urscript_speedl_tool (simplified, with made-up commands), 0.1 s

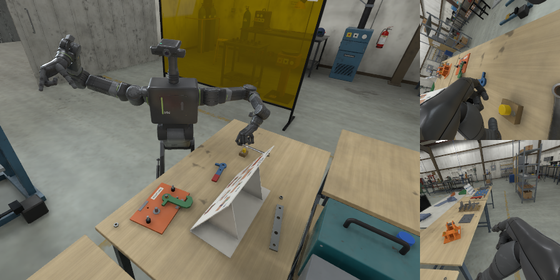R -598 351 858, 44 68 -59, -71 -13 -69, 72, tips 15 -12 123, 16 105 124, 6 44 75, -10 40 68, -22 38 64. L 254 748 1074, 10 95 -29, 94 0 34, 23, tips 16 -21 106, 17 -73 108, 6 -44 74, -10 -40 66, -21 -39 59. Base. Camera 818, 3 56 83, 100 -6 0

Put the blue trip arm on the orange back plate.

right: speedl(in_tool([0.000, 0.000, 0.000, 0.00, 0.00, 0.00]), a=5)
right: rq_move(65)
right: set_thumb([0.000, 0.000, 0.000])
right: set_index([0.000, 0.000, 0.000])
right: set_middle([0.000, 0.000, 0.000])
right: set_ring([-0.002, -0.012, -0.006])
right: set_little([-0.002, 0.008, -0.028])
left: speedl(in_tool([0.000, 0.000, 0.000, 0.00, 0.00, 0.00]), a=5)
left: rq_move(194)
left: set_thumb([0.000, 0.000, 0.000])
left: set_index([0.000, 0.000, 0.000])
left: set_middle([0.000, 0.000, 0.000])
left: set_ring([0.000, 0.000, 0.000])
left: set_little([0.000, 0.000, 0.000])
set_base([0.000, 0.000, 0.00])
